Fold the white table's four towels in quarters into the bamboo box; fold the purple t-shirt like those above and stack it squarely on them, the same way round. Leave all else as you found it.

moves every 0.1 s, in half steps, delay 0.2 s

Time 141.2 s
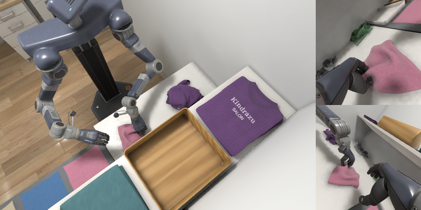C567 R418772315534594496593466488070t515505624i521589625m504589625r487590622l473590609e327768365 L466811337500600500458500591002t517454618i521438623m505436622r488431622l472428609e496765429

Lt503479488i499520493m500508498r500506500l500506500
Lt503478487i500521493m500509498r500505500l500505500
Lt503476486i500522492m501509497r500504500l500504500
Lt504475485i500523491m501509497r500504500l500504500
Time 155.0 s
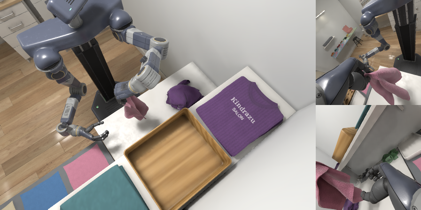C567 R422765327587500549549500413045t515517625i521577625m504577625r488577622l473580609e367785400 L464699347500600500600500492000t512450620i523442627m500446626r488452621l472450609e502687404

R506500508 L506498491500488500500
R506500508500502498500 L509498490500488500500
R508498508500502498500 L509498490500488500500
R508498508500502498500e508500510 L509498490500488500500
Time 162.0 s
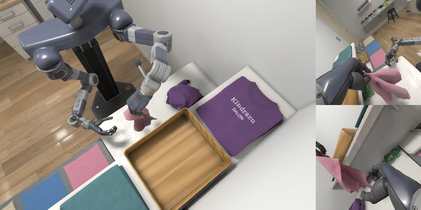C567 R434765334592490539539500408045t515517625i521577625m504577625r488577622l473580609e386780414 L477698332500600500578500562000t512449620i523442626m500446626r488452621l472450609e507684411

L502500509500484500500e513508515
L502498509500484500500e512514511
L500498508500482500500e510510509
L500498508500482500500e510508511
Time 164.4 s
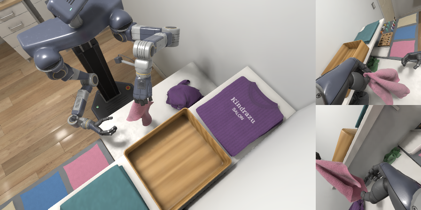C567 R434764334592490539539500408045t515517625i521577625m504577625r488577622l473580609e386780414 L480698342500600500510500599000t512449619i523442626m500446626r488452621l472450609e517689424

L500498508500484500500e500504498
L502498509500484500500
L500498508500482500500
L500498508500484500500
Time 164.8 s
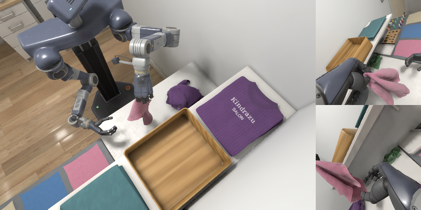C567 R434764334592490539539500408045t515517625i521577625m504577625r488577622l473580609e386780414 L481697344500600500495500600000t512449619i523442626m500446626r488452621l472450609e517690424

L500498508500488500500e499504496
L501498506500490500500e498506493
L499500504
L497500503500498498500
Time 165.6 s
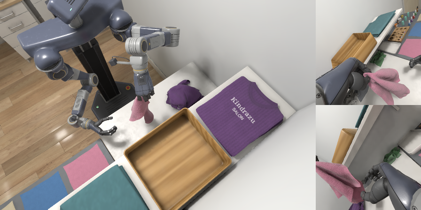C567 R434764334592490539539500408045t515517625i521577625m504577625r488577622l473580609e386780414 L482697346500600500484500599000t512449619i523442626m500446626r488452621l472450609e517689424

hold
L498498500
hold
hold
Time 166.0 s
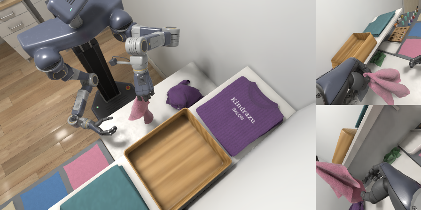C567 R434764334592490539539500408045t515517625i521577625m504577625r488577622l473580609e386780414 L482697345500600500484500599000t512449619i523442626m500446626r488452621l472450609e517689424

hold
hold
hold
hold
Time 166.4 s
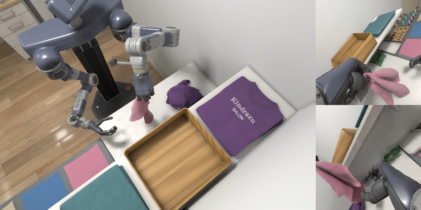C567 R434764334592490539539500408045t515517625i521577625m504577625r488577622l473580609e386780414 L482697345500600500484500599000t512449619i523442626m500446626r488452621l472450609e517689424

hold
hold
hold
hold
hold
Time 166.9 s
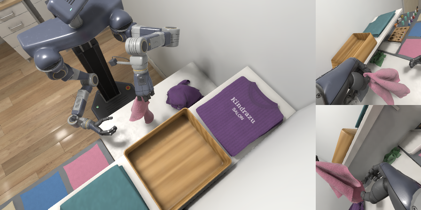C567 R434764334592490539539500408045t515517625i521577625m504577625r488577622l473580609e386780414 L482697345500600500484500599000t512449619i523442626m500446626r488452621l472450609e517689424

hold
hold
hold
hold
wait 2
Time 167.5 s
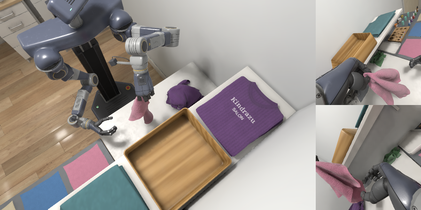C567 R434764334592490539539500408045t515517625i521577625m504577625r488577622l473580609e386780414 L482697345500600500484500599000t512449619i523442626m500446626r488452621l472450609e517689424

hold
R504500501
R512500501500502498500t500501500r500499500l500499500
R525500500i500499500m500499500
R535498498500502498500i499500500m500501500l500498500
R545498501t500506499i500497500m500499500
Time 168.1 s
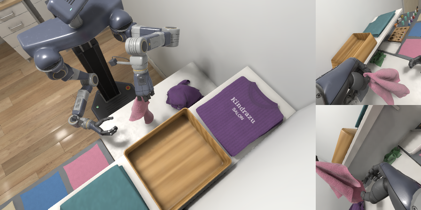C567 R436764334592490538539500408045t515517625i521577625m504577625r488577622l473579609e386780415 L482697345500600500484500599000t512449619i523442626m500446626r488452621l472450609e517689424

R550498504500504498500t500502500i500498500m500498500r500498500e512492509
R550498506t501508499i500496500e518490513
R550498508500504498500t500499500i500499500m500498500l500499500
R549498510
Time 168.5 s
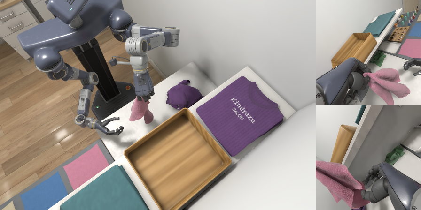C567 R445764334592488537537500407040t515521624i521574625m504576625r488576622l473578609e387779416 L482697345500600500484500599000t512449619i523442626m500446626r488452621l472450609e517689424

R548498514500502500500t500498500m500501500r500499500l500498500
R548496516t500499500m500499500
R547492518t500499500m500501500r500498500l500498500
R541492516t500506500i500497500m500498500
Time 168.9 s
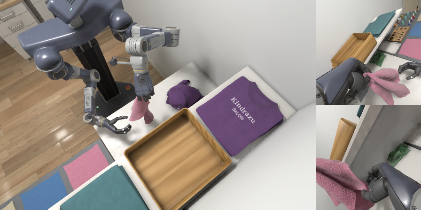C567 R458764336593488535536500407039t515521624i521573625m504575625r488574622l473576609e390777419 L482697345500600500484500599000t512449619i523442626m500446626r488452621l472450609e517689424

R533492516t500501500i500499500e514490510
R524494512t501509499i500495500m500497500
R513496507t500497500i500501500m500499500
R503500505
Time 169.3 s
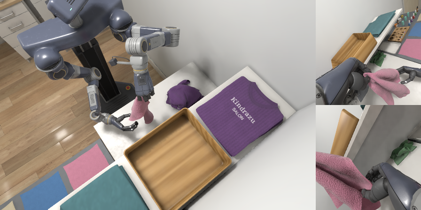C567 R467762340593488535536500407034t515523624i521572625m504573625r488573622l473575609e392775422 L482697345500600500484500599000t512449619i523442626m500446626r488452621l472450609e517689424

hold
R498498501
hold
hold
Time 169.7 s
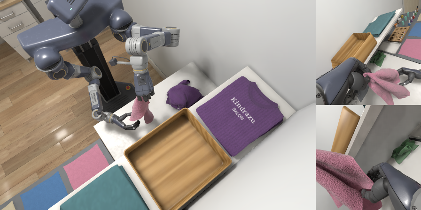C567 R468762340593488535535500406036t515521624i521572625m504572625r488573622l473575609e392775422 L482697345500600500484500599000t512449619i523442626m500446626r488452621l472450609e517689424

hold
hold
Rt500502500i500497500m500497500r500496500l500497500
Rt500504500i500496500m500495500r500494500l500495500
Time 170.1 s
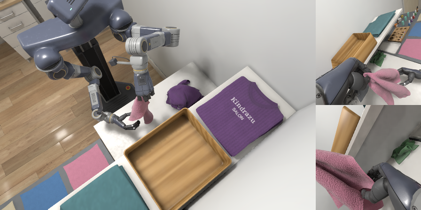C567 R468762340593488535535500406037t515521624i521573625m504572625r488573622l473575609e392775422 L482697345500600500484500599000t512449619i523442626m500446626r488452621l472450609e517689424

Ri500496500r500494500l500495500
Rt500503500i500495500m500495500r500494500l500495500
Rt500503500i500496500m500495500r500494500l500495500
Rt500503500i500495500r500494500l500495500
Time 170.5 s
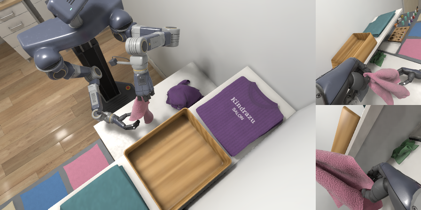C567 R468762340593488535535500406030t515524624i521569625m504568625r488567622l473570609e392775422 L482697345500600500484500599000t512449619i523442626m500446626r488452621l472450609e517689424

Rt500503500i500495500m500495500r500494499l500495500
Rt500503500i500495500m500495500r500494499l500495500
Rt500503500i500495500m500495500r500494500l500495500
Rt500504500i500495500m500495500l500495500
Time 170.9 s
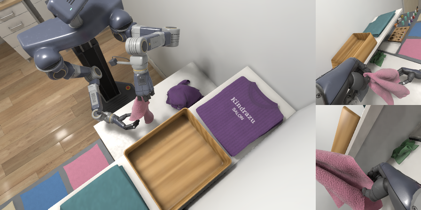C567 R468762340593488535535500406020t515528624i521562625m504562625r488559622l473564609e392775422 L482697345500600500484500599000t512449619i523442626m500446626r488452621l472450609e517689424

Rt500504500i500495500m500495500r500495500l500495500
Rt500504500i500495500m500495500r500495500l500495500
Rt500504500i500495500m500495500r500495500l500495500
Rt499504500i500495500m500495500r500495500l500495500
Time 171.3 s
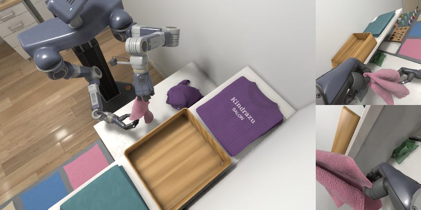C567 R468762340593488535535500406010t515531624i521557625m504556625r488554622l472558609e392775422 L482697345500600500484500599000t512449619i523442626m500446626r488452621l472450609e517689424

Rt499504500i500494499m500495500l500495500
Rt500505500i500494499m500495500l500496500
Rt500506500
Rt500503499i500498499m500498499
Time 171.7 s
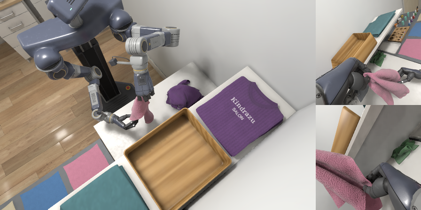C567 R468762340593488535535500406002t515534625i521551626m504550626r488547622l472551609e392775422 L482697345500600500484500599000t512449619i523442626m500446626r488452621l472450609e517689424

Rt501520493i499489496m500493496
Rt504536483i497480491m501488493
Rt506547473i496473486m502485492
hold
